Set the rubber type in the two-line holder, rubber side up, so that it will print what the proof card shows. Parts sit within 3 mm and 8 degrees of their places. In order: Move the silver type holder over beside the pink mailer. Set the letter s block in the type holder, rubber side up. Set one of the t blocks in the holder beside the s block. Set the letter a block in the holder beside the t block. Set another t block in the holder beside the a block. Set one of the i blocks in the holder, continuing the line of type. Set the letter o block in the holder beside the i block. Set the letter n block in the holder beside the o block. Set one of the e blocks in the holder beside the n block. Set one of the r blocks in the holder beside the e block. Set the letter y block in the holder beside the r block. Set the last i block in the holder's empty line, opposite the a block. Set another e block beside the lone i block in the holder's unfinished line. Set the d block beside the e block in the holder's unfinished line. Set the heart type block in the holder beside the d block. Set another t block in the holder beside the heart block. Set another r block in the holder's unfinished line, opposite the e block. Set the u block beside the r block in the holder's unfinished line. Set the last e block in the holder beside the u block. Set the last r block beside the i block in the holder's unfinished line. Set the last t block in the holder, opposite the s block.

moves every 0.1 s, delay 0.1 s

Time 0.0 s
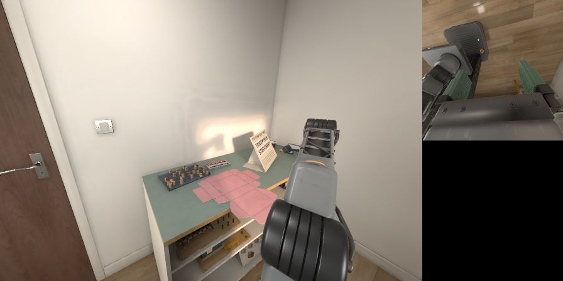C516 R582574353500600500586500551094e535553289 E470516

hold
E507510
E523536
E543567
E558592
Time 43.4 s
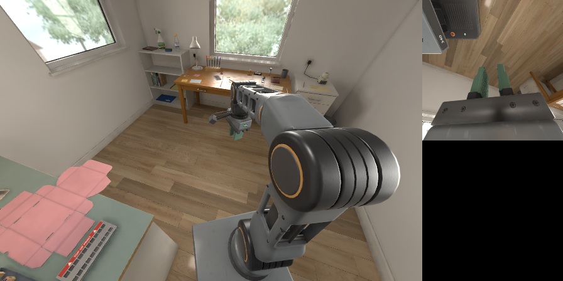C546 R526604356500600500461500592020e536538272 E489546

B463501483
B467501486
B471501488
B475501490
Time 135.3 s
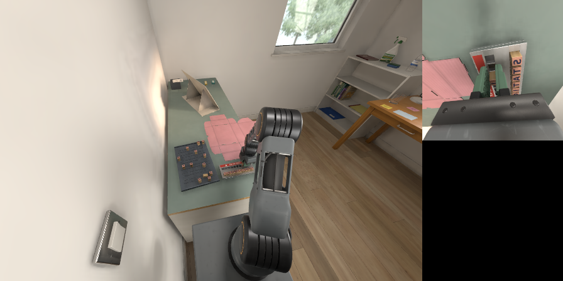C546 R552679372500600501522501402014e545561322 E489546

R500501499499500500500
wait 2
R500501499500500500510
R500501499500500500507
hold
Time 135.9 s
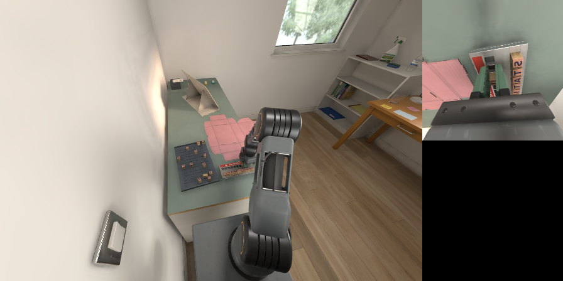C546 R552680373500600501522501402014e545562323 E489546

hold
R500498500
R500490501
R499482500
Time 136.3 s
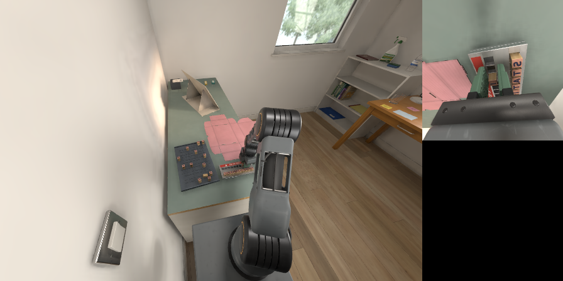C546 R552679372500600500522500402021e545561322 E489546

R494484497
R486491494500500500497
R473494489
R461493483
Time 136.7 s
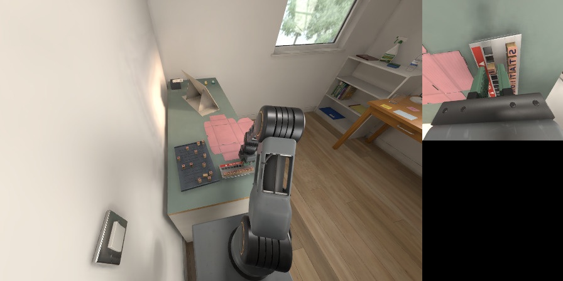C546 R549674371500600500522500402021e543558319 E489546

R450495477500499500500
R443499474
R440502473
R441503473
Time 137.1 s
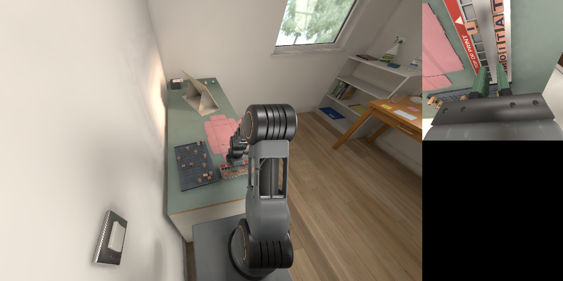C546 R529672361500600501523501403018e533553313 E489546

R447505476499499501500
R456507480
R469507486
R481505492
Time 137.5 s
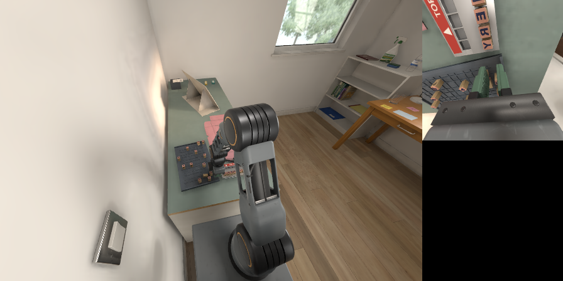C546 R505674350500600500524500403018e520552309 E489546

R491503496
R497501499500500500500
hold
hold
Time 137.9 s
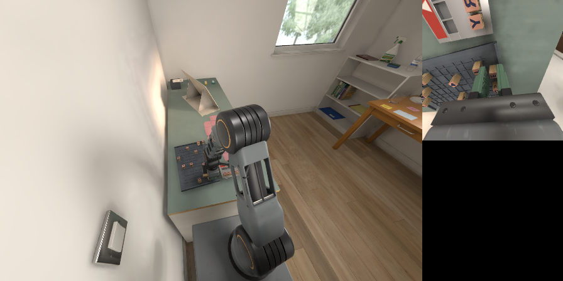C546 R501675348500600500523500403018e518553309 E489546

R502501501
R502503501
R501506501
R500509501
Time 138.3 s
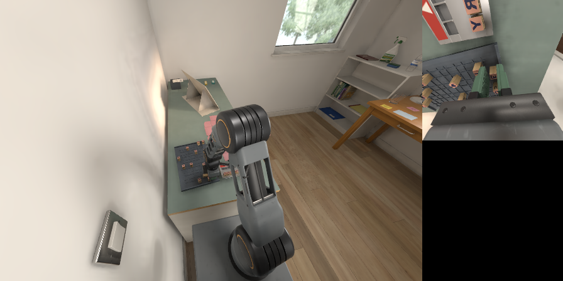C546 R502676348500600500524500403018e518554310 E489546

R500509500
R500509500500499500491
R500505500
hold
